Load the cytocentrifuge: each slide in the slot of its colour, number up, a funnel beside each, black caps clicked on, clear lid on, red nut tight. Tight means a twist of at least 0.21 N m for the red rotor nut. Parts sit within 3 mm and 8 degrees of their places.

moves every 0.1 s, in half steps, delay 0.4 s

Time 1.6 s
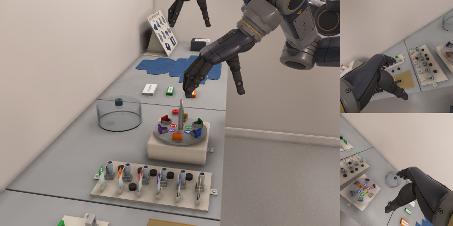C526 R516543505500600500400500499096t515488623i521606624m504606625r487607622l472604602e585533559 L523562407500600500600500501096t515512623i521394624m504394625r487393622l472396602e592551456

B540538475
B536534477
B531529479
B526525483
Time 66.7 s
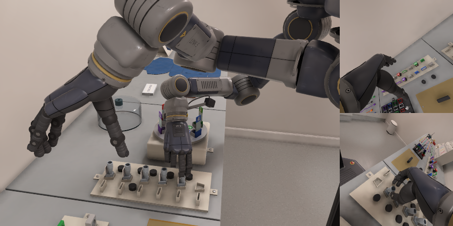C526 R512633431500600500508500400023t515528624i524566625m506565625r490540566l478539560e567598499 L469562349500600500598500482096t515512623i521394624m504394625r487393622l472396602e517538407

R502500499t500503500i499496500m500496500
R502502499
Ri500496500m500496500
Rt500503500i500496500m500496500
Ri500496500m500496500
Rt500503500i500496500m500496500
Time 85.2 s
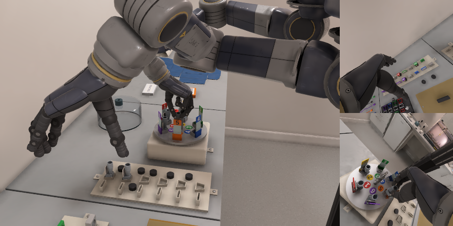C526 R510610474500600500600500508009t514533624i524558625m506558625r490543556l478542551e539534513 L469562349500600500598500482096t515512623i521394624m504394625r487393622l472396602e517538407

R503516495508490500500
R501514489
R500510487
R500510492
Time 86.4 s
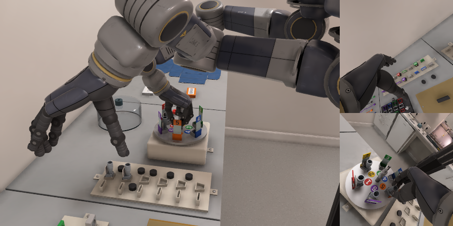C526 R509617473500600504599499512009t515533624i524558625m506558625r490543556l478542551e536539509 L470562349500600500598500482096t515512623i521394624m504394625r487393622l472396602e517538407

R502498499t500503499i500498499m500499499
Rt500499500i500501500m500501500e497496497
Rt500498500i500502500m500502500
Rt500497500i500503500m500503500
R502494499t500496500i500504500m500504500
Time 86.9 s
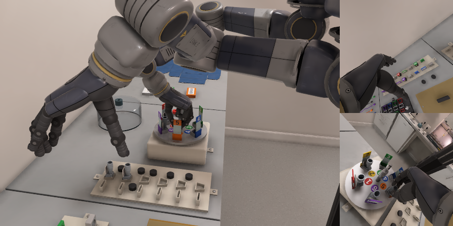C526 R510618473500600504599499512010t515533624i524558625m506557625r490543556l478542551e536540509 L470562349500600500598500482096t515512623i521394624m504394625r487393622l472396602e517538407

R502480499500504500500t500496500i500505500m500506500r500498504l501498502
R502462499500510500500t500498500l501497503
R499448496500524500500r500498507l500498505e507476508
R493440492500538500500t501500500i500501500r500500504e507474508
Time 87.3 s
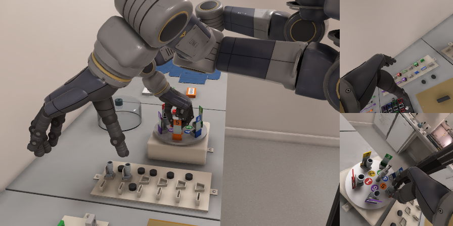C526 R509618473500600504599499512015t514530624i524561625m506560625r490543556l478542551e536539509 L469562349500600500598500482096t515512623i521394624m504394625r487393622l472396602e517538407

R476440478498548501500r500500503l500500503e502480501
R462448464498556501500r500500502e493492490
R445474450498560501500r500500502l501500502e482508476
R437506444498562501500r500500502e475526468
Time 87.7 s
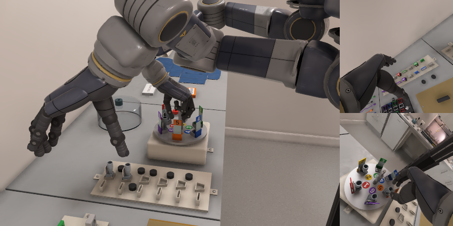C526 R509609473501600504600499499023t514527624i524565625m506566625r490541561l478539555e537535511 L469561349500600500598500482096t515512623i521394624m504394625r487393622l472396602e517538407

R436532442499562502500r500500502l500500502e475534466
R439544445499562502500e480540470
R444552448499562502500r500499501l500500501e486540475
R447556449499562502500e489540476
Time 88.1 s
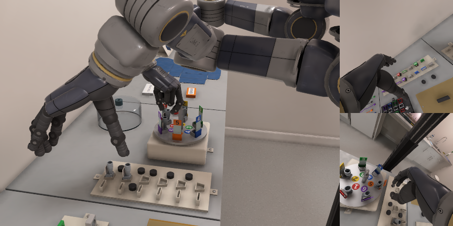C526 R499601464502600502590499457023t515527624i524565625m506566625r490541564l479539558e536533509 L470562349500600500598500482096t515512623i521394624m504394625r487393622l472396602e517538407

R448560453501562504500e492540480
R450564455501560504500e497542482
R454564458499558504500e497540484
R459562460499554504500e499536484
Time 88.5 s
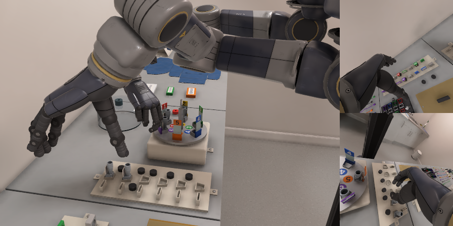C526 R485611452502600500561499420023t515527624i524565625m506566625r490540566l478539559e532541503 L469561349500600500598500482096t515512623i521394624m504394625r487393622l472396602e517538407

R471552473501544504500e501528489
R484540482501530504500
R495534491501514502500
R501532498
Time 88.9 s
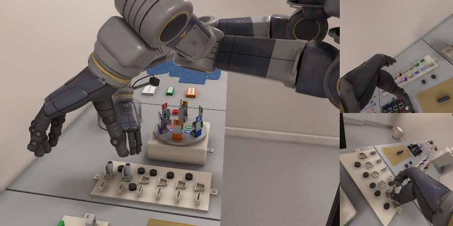C526 R474624442501600500520500402023t515527624i524565625m506566625r490540566l478539560e531549499 L469562349500600500598500482096t515512623i521394624m504394625r487393622l472396602e517538407

R502520499
hold
hold
hold
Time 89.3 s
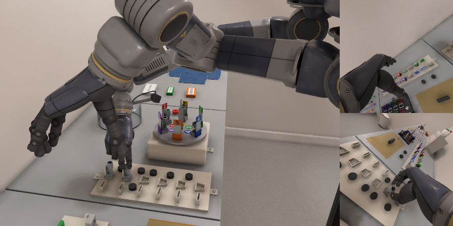C526 R471633438501600500501500400023t515527624i524565625m506566625r490540566l478539560e531554497 L470562349500600500598500482096t515512623i521394624m504394625r487393622l472396602e517538407

hold
Re506520498
Re510532497
Re509534495
Re508532493
Re510532491
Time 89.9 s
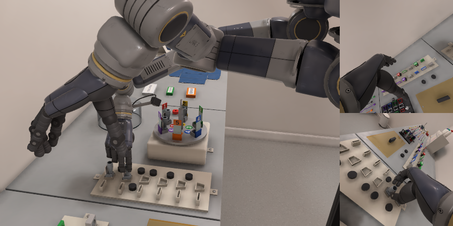C526 R471635438500600500501500400023t515527624i524565625m506566625r490540566l478539560e531556496 L469562349500600500598500482096t515512623i521394624m504394625r487393622l472396602e517538407

R502500499t500505500i500496500m500495500
hold
R502500499i500496500m500495500
Rt500504500i500496500m500495500
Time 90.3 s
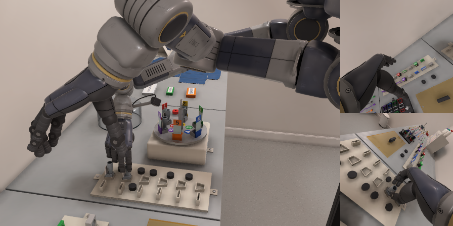C526 R471635438500600500501500400023t515527624i524565625m506566625r490540566l478539560e534563496 L469562349500600500598500482096t515512623i521394624m504394625r487393622l472396602e517538407

Rt500504500i500496500m500495500
Rt500499500i500496500m500495500
Rt500503499i499499500m500499499
Rt501510497i499498499m500497498r500501498l500500499
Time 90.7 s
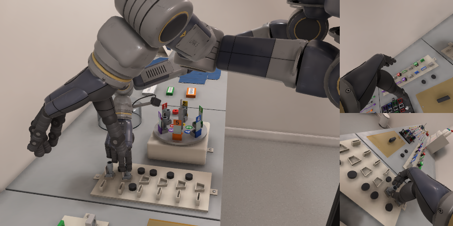C526 R470635438500600500501500400015t515532624i524562625m506561625r490540566l478539560e534565495 L469562349500600500598500482096t515512623i521394624m504394625r487393622l472396602e517538407

R504490501500502500500t501516495i499496498m499495497r500500497l501500497
R504472501500504500500t501515495i499494498m499493497r500500497
R502454501500514500500t501514496m499492496r500500497l501501497
R505442503500530500500m500491496r500500497l501501497
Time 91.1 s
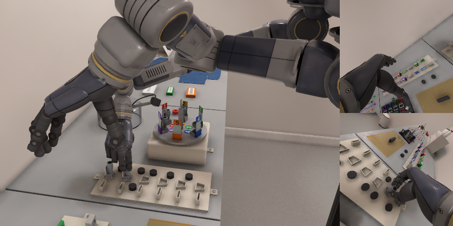C526 R470635438500600500501500400013t515531625i524559625m506558626r490540566l478539560e534565495 L469562349500600500598500482096t515512623i521394624m504394625r487393622l472396602e517538407

R511428507500544500500r500500497
R519412513500556500500r500500497l500500498
R525404521498562501500
R534408529498564501500i499493498m499493497r500501497l500500498
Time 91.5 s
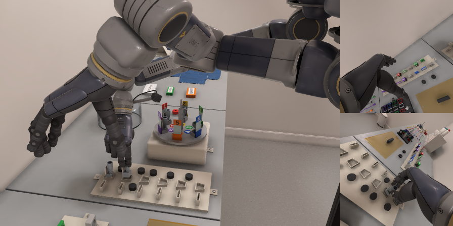C526 R470630438500600500496500400011t515534624i524559625m506560626r490540563l479539556e535564499 L469562349500600500598500482096t515512623i521394624m504394625r487393622l472396602e517538407

R544414535500566500500e544418562
R552420539499566498500e548414554
R556430546498566499500r499501499l500501499e553418544
R560438551498566499500e558428539
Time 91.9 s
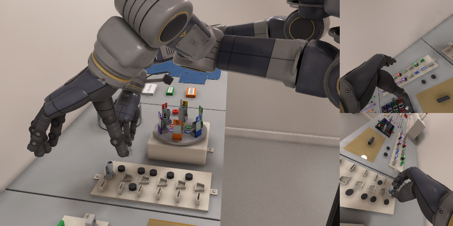C526 R473612442500600500458500409010t515534624i524559625m506558625r490540559l479540554e543555514 L469562349500600500598500482096t515512623i521394624m504394625r487393622l472396602e517538407

R565446555499566498500
R568456559499566498500r500501499l500501499
R571466562499566498500
R574476565499566498500
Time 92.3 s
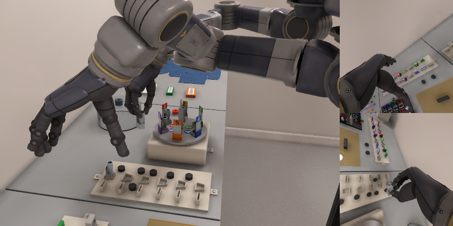C526 R483595451499600500420499441009t515534624i524559625m506558625r490541557l479540552e554537528 L469562349500600500598500482096t515512623i521394624m504394625r487393622l472396602e517538407

R575488567499566498500
R575502567499566498500
R573516566499566498500
R570532564499566498500
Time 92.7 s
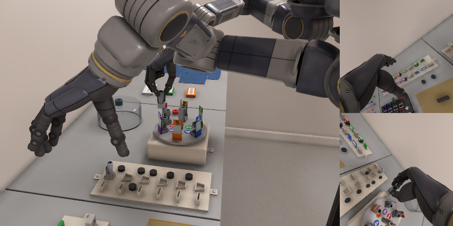C526 R498585465499600500401499486009t515534624i524559625m506558625r490542556l478542551e568526534 L470562349500600500598500482096t515512623i521394624m504394625r487393622l472396602e517538407

R561552556501566498500
R550570545501566498500
R537578531499560498500e461548495
R522574516499552498500
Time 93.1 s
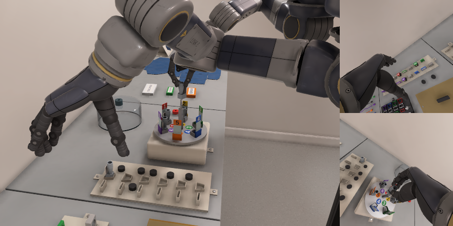C526 R513585480499600500406499535009t515534624i524559625m506558625r490542556l478542551e580524538 L470561349500600500598500482096t515512623i521394624m504394625r487393622l472396602e517538407

R512564507501538498500
R506552500501522498500
R504534499502510499500
hold
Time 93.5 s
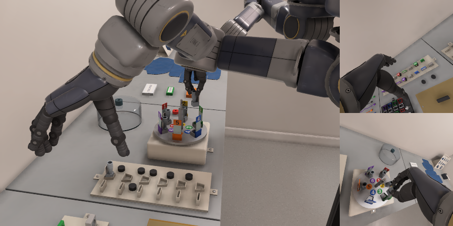C526 R524598491499600499433500574009t515534624i524559625m506558625r490542556l478542551e579532539 L470561349500600500598500482096t515512623i521394624m504394625r487393622l472396602e517538407

hold
hold
R501500498
R501500498497496503500
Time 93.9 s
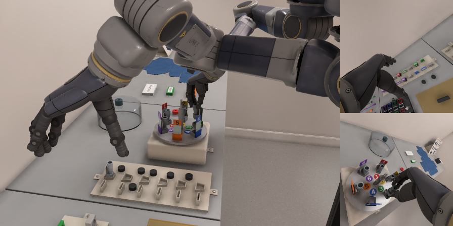C526 R525610492499600500449500586009t515534624i524559625m506558625r490542556l478542551e573541537 L469562349500600500598500482096t515512623i521394624m504394625r487393622l472396602e517538407

R502500499493486512500
R504504501494484514500
R508512498e516494505
R508514498e499504498
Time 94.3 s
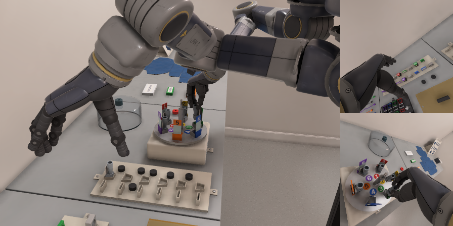C526 R525610492499600500449499586009t515534624i524559625m506558625r490542556l478542551e573542537 L469562349500600500598500482096t515512623i521394624m504394625r487393622l472396602e517538407

R509510501e504504499
R511508501
R506510500
R504514499
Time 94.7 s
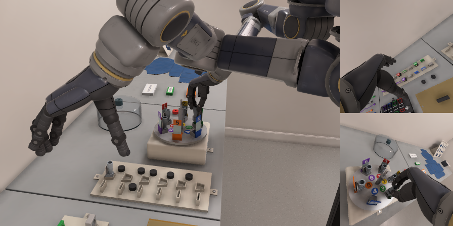C526 R526612492492600496442499582009t515534624i524559625m506558625r490542556l478542551e579541539 L470561349500600500598500482096t515512623i521394624m504394625r487393622l472396602e517538407

R501514498
R501514498
R501512498
R501508498
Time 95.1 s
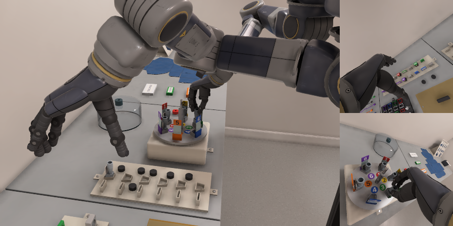C526 R527615493493600496442499582009t515534624i524559625m506558625r490542556l478542551e580542539 L469562349500600500598500482096t515512623i521394624m504394625r487393622l472396602e517538407

hold
hold
R501498498t501510497i499495498m500496498r500501500
Rt500503499i500498499m500498499r500501500
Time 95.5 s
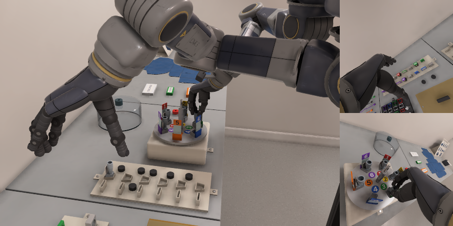C526 R527618493493600496442499582009t515534624i524558625m506558625r490542556l478542551e580544539 L469562349500600500598500482096t515512623i521394624m504394625r487393622l472396602e517538407

Rt500499500i500501500m500501500r500499500
Rt500498500i500502500m500502500r500499500
Rt500497500i500503500m500503500
R501494497t500496500i500504500m500504500
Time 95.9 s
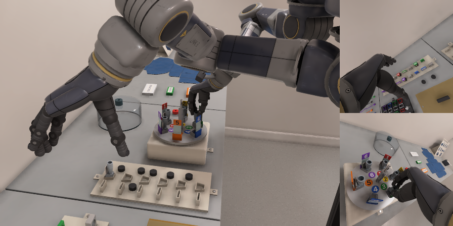C526 R526618493493600496442499582009t515534624i524559625m506558625r490543556l478542551e580544539 L470562349500600500598500482096t515512623i521394624m504394625r487393622l472396602e517538407

R501476498500496500500t500496500i500505500m500506500r500500503l500499504
R501456498500490500500r500499503l500499503e512462505
R499446496502482499500r500499507l501498505e517450507
R496446495502476499500r500499505l500500503e525446505
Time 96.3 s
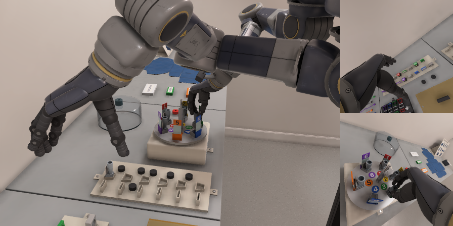C526 R526618493493600496442499582015t514531624i524561625m506561625r490542556l478542551e580544539 L469562349500600500598500482096t515512623i521394624m504394625r487393622l472396602e517538407

R496458495500478500500l500500503e528456504
R498472494500484500500r500500502l500500502e516470499
R501484496r500500502
R501494498500498500500r500500502l500500501
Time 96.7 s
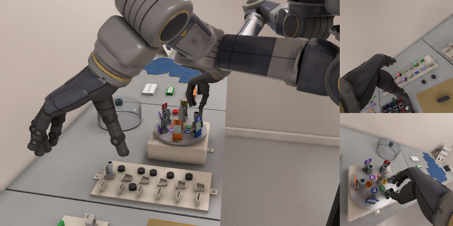C526 R526608492493600496434499575023t514528624i524566625m506566625r490541561l478540555e582537540 L470562349500600500598500482096t515512623i521394624m504394625r487393622l472396602e517538407

Rr500500502l500500501
hold
R502500499
Rt500496501i499506502m500496498
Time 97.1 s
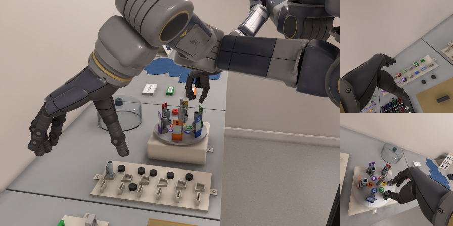C526 R525603492494600496427499569023t514528624i524566625m506566625r490541565l478540558e586530540 L470561349500600500598500482096t515512623i521394624m504394625r487393622l472396602e517538407

Rt500484503i497519503m499484486
Rt500471501i495531501m499479469l501499501
Rt501467498i493531497m501482460
Rt501475496i494520495m501494467
Rm501499481
hold
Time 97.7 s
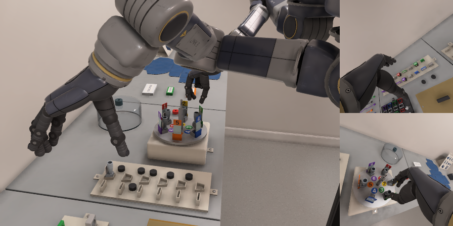C526 R525603492494600496427499569029t514522626i523574628m505560621r490541566l478540559e587530540 L470562349500600500598500482096t515512623i521394624m504394625r487393622l472396602e517538407

Rm500500497
R499496498500498500500t500504501i499497500
R491480492500488500500t500512501i499489500
R478468482502476499500t500513501
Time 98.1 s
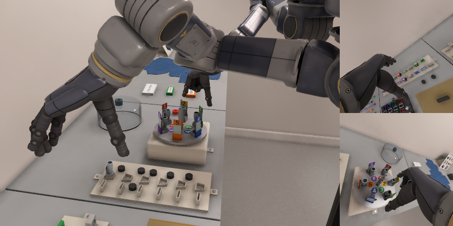C526 R525603492494600496427499569068t515489623i516601625m506543577r490541566l479539559e587530540 L469562349500600500598500482096t515512623i521394624m504394625r487393622l472396602e517538407

R453472462502460499500t500513500
R427484445502448499500t500512500i501492499e448480489
R413498435502442499500t500513500i501489500e433490485
R408510432502438499500t500513500i500488500e426502479
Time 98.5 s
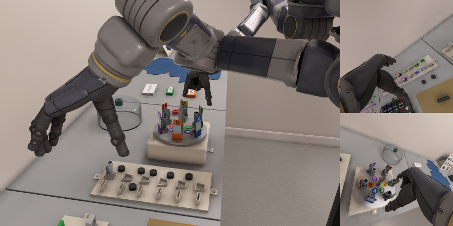C526 R524601491494600495425499566062t515493624i515596627m506543574r490541566l479539559e587529540 L469562349500600500598500482096t515512623i521394624m504394625r487393622l472396602e517538407

R407522430502438499500t500511500i500488500e424510477
R410526431502438499500t500509500i500488500e422512472
R412532433502436499500t500509500i500495500e423512467
R415536434501438502500t500502500i500495500e423516461
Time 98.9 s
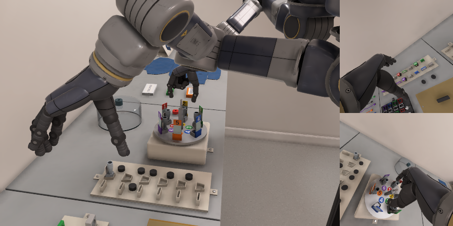C526 R510598481497600495406499535039t515509624i515583625m506543574r490541566l479539559e578524537 L470561349500600500598500482096t515512623i521394624m504394625r487393622l472396602e517538407

R421538441501442502500t500503500e426520456
R427540445503446501500t500501500e428518449
R430540448501448504500t500507499i500493499m500500498r500500498l500500499e437542452
R434542449501450504500t500502499i500497499m500501500r500500499l501500500
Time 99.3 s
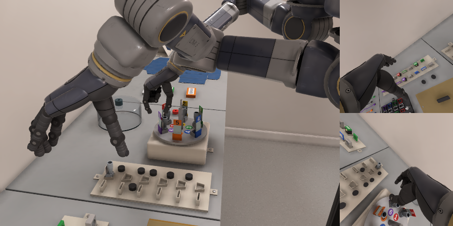C526 R490604466501600497401500488020t515522624i515570626m506543574r490541566l479539559e561526531 L469561349500600500598500482096t515512623i521394624m504394625r487393622l472396602e517538407

R437546452502450501500t500501500i500501500m500500501r499500500l500500501
R440558456502448501500m500500501r500500501l500500501
R445564458501448502500
R466560471501458504500i499501500
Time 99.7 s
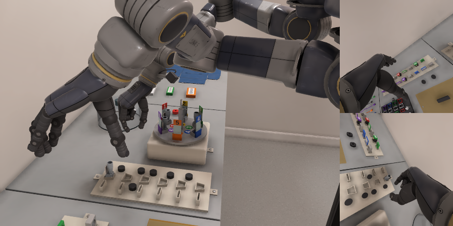C526 R473612453501600498415500448015t515525624i516567625m506543574r490541566l479539559e545531520 L469562349500600500598500482096t515512623i521394624m504394625r487393622l472396602e517538407

R485550484501470504500
R494542495501484504500
R501534502
R503518503
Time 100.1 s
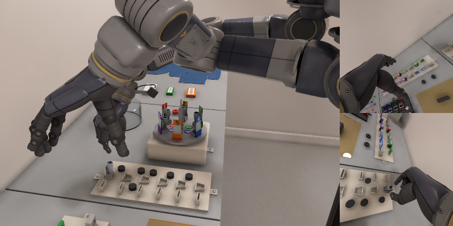C526 R459624443501600499440500420014t515526624i516567625m506543574r490540566l479539560e536553506 L469562349500600500598500482096t515512623i521394624m504394625r487393622l472396602e517538407

hold
hold
hold
R504500501t500505500i500496500
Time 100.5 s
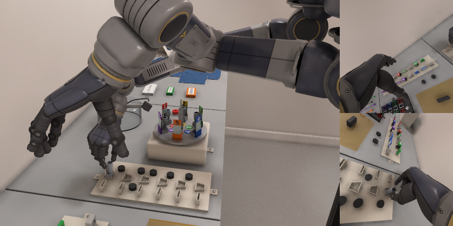C526 R457634440500600500452500412014t515526624i515568625m506544574r490540566l479539560e534562497 L469562349500600500598500482096t515512623i521394624m504394625r487393622l472396602e517538407

hold
R504500501t500505500i500495500
Rt500504500i500495500
Rt500504500i501495500
Rt500504500i501495500
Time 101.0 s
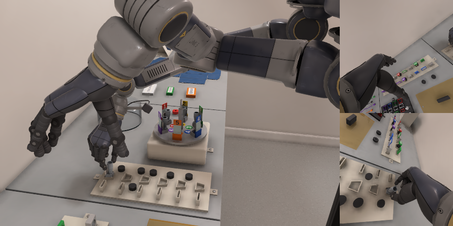C526 R457635441500600500452500412013t515527624i515567625m506543574r490540566l479539560e534562497 L469562349500600500598500482096t515512623i521394624m504394625r487393622l472396602e517538407

Rt500503499i500496499l500500499
R504496501t501507497i501493497m500500498r500500498l500500498
R502482501500496500500t501511496i502489496m500500497r500500497l501500497
R501466504500492500500m500500497
